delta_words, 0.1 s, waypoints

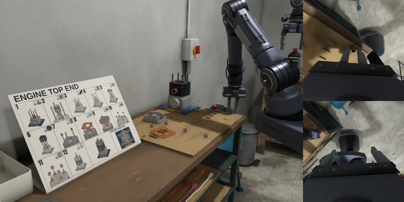R 726 88 1335, 0 100 0, 96 0 29, 110. L 434 413 1297, 0 100 0, 99 0 -12, 24. Base. Camera 1298, 0 27 96, 100 0 0

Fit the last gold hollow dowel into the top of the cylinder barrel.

R left 1 L right 0 tipaway 0 close 24 B500500499
